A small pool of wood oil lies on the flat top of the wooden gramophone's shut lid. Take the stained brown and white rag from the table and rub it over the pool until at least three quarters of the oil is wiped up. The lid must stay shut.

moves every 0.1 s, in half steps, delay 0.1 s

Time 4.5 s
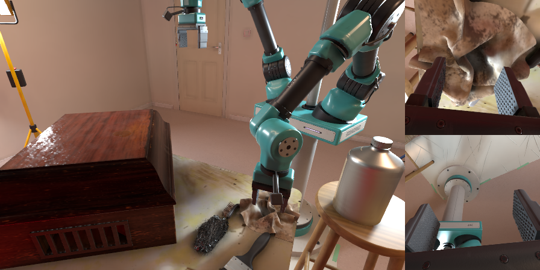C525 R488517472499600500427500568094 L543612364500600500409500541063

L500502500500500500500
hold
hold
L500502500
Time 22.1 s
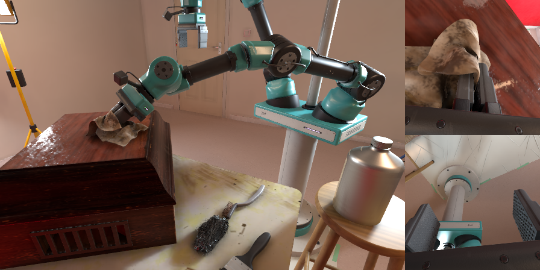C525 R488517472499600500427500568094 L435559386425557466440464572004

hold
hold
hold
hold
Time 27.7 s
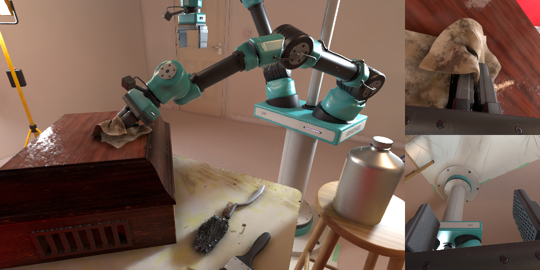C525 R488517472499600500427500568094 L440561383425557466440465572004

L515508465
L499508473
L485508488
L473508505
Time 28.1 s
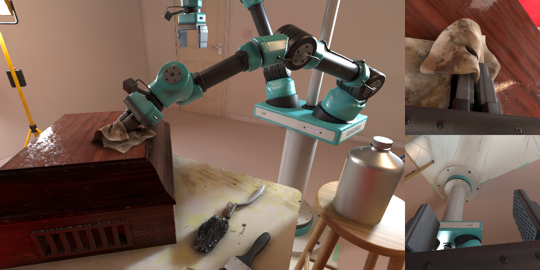C525 R488517473499600500427500568094 L443561377425557466440464572004

L468508521
L468508533
L475508538
R499500498 L486508539
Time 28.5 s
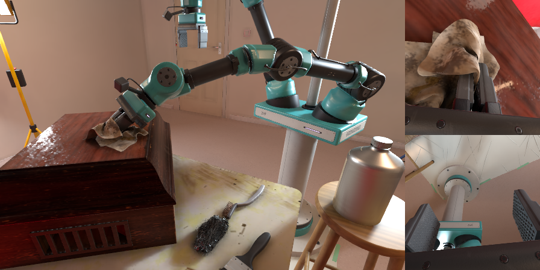C525 R488517472499600500427500568094 L437561379425557466440464572004

L495508530
hold
L499508507
hold
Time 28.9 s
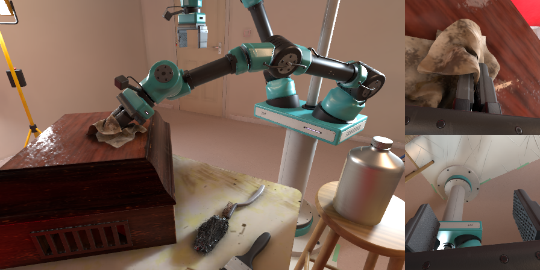C525 R488517472499600500427500568094 L435561385425557466440465572004

hold
hold
hold
hold
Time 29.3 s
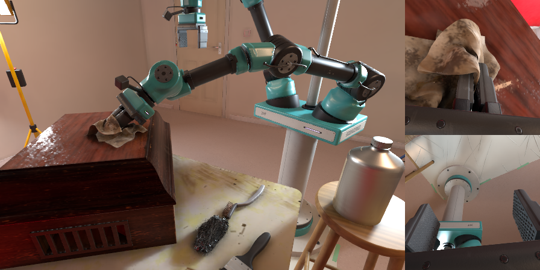C525 R488517472499600500427500568094 L435561385425557466440465572004

hold
hold
hold
hold
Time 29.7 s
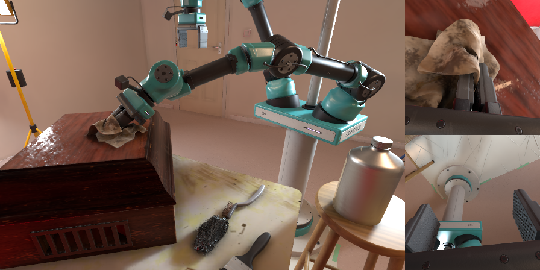C525 R488517472499600500427500568094 L435561385425557466440465572004

hold
hold
hold
hold
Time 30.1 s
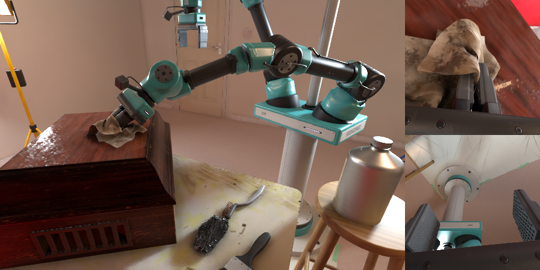C525 R488517472499600500427500568094 L435561385425557466440465572004

hold
hold
hold
L508486503504500498500
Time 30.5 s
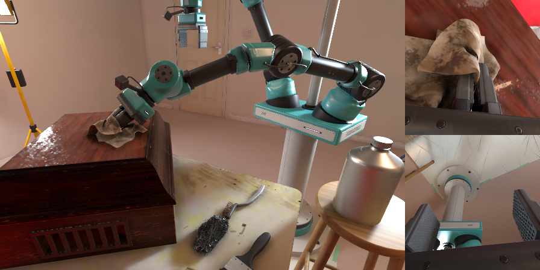C525 R488517472499600500427500568094 L435561385425557466440465572004

L520462503504498495500
R501500502 L536432499503498494500
L547418496506498490500
L563420492508496489500
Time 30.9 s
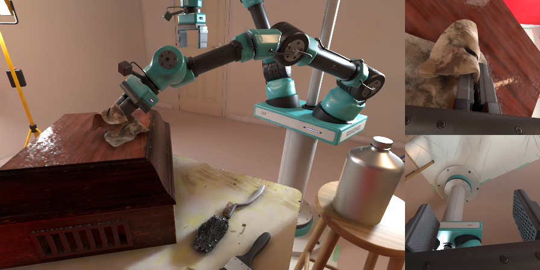C525 R487517472499600500427500568094 L439553385427560466439465571004

L577432491509496486500
L594448485510494481500
L601470486513494477500
L605486481514494479500
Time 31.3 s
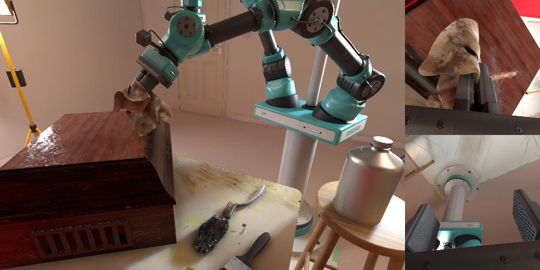C525 R488517473499600500427500568094 L459538383437571469432468565004

L607498480512494480500
L611506480513494477500
L608514482513494477500
L607528480513494477500
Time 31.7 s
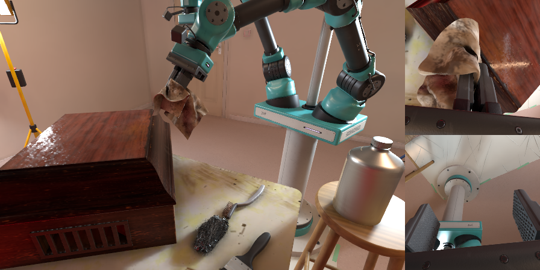C525 R488517473499600500427500568094 L482538379449582474424472559004

L602540480515494476500
L600552479515494476500
L592560481515494476500
L586570482515492476500
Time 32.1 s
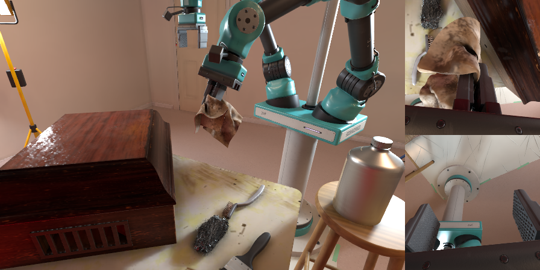C525 R488517473499600500427500568094 L505547375465592481418479553004

L577578482513492477500
L570582483513494477500
L569586484514494479500
L567586485512494480500
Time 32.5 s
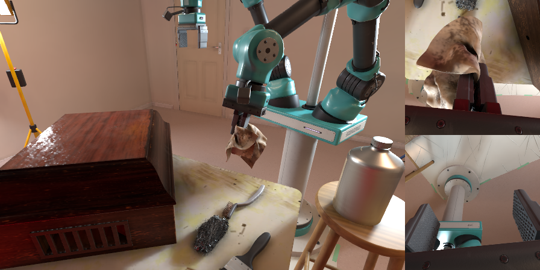C525 R488517473499600500427500568094 L521564372481598489413488547004

L567586485512494480500
L561588488512494480500
L553592490510496481500
L544600493507498487500
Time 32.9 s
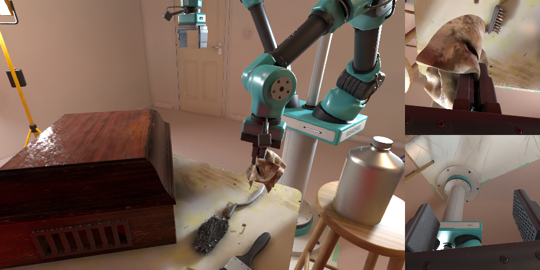C525 R488517473499600500427500568094 L535583369496600498410497542004

L530602493503498494500
L518596495
L511590499
L504570500
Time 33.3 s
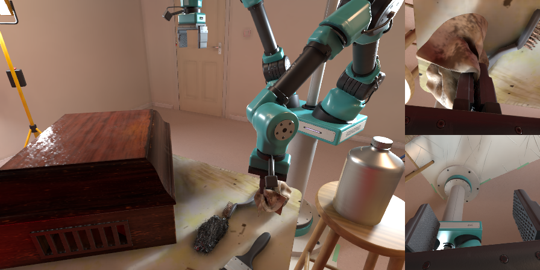C525 R488517473499600500427500568094 L541605368500600501409500542004

L502554499
L500540500
L500534500
L500520500
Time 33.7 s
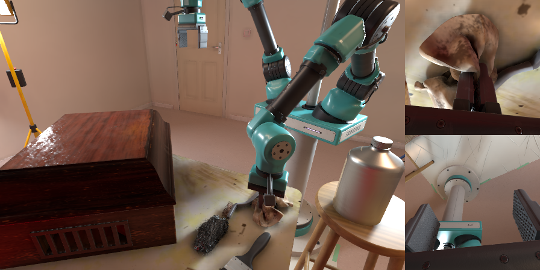C525 R488517473499600500427500568094 L542617368500600501409500542004

hold
hold
hold
hold
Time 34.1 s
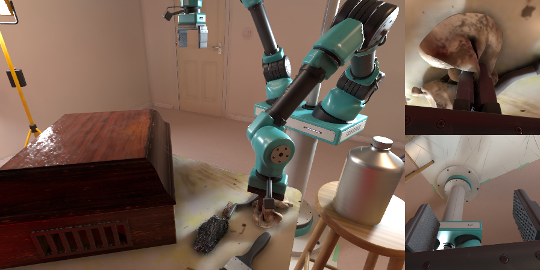C525 R488517473499600500427500568094 L542618368500600501409500541004

hold
L500500500500500500540
L500500500500500500540
L500500500500500500540
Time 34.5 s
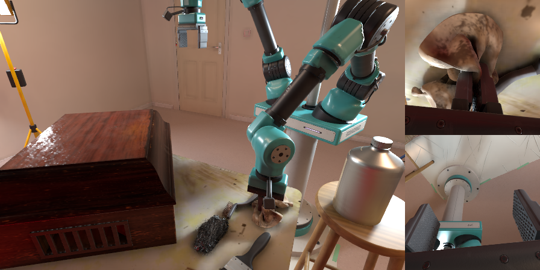C525 R488517473499600500427500568094 L542618368500600501409500542006

L500500500500500500532
hold
hold
hold
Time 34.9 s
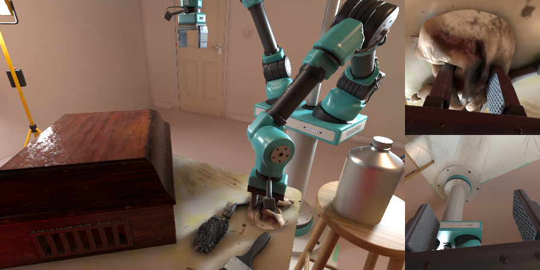C525 R488517473499600500427500568094 L542618368500600501409500542046

hold
L500488500500500500509
L500468500
L500448504500500500511
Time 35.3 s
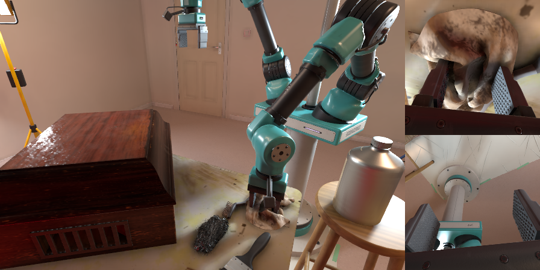C525 R488517473499600500427500568094 L542617368500600501409500542055

L500438509
L498434514500500500513
L498428522
L499424532500500500514
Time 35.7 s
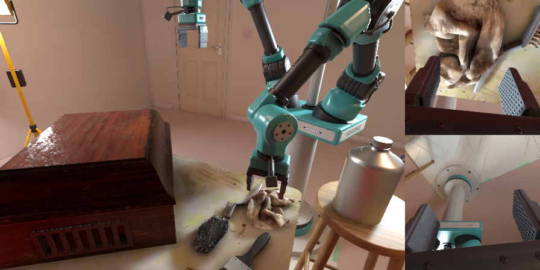C525 R488517473499600500427500568094 L542602371500600501409500541077

L498422544
L498432544500500500508
L498450535
L500470521
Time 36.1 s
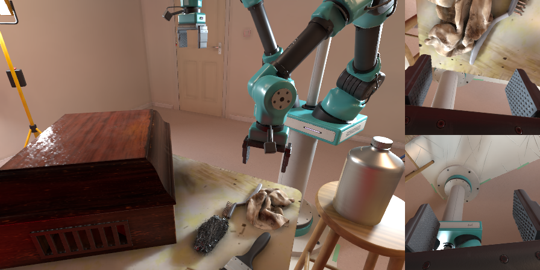C525 R488517473499600500427500568094 L541587379500600500409500542094

L500488509
hold
hold
hold
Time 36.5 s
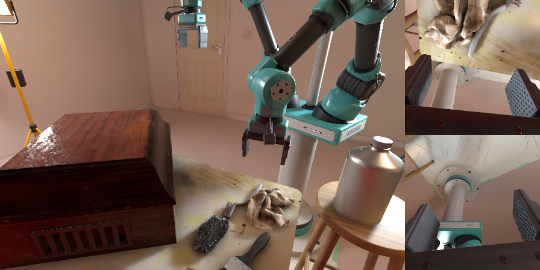C525 R488517473499600500427500568094 L541584381500600500409500542094

hold
hold
hold
hold
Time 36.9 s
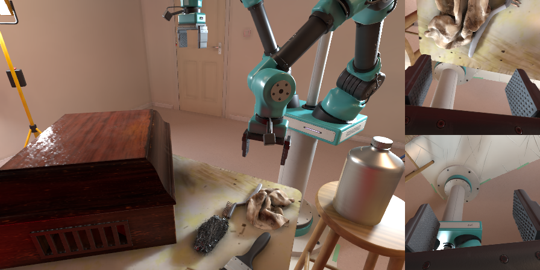C525 R488517473499600500427500568094 L541584381500600500409500542094

hold
hold
hold
hold
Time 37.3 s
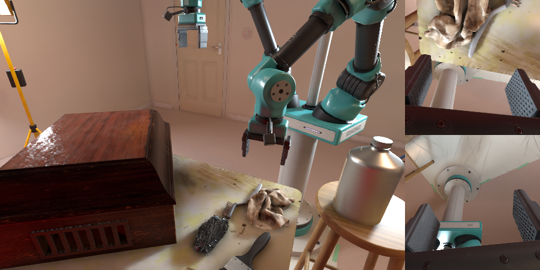C525 R488517473499600500427500568094 L541584381500600500409500542094

hold
hold
hold
hold
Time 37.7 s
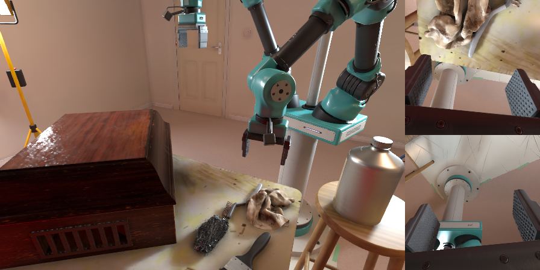C525 R488517473499600500427500568094 L541584381500600500409500542094

done
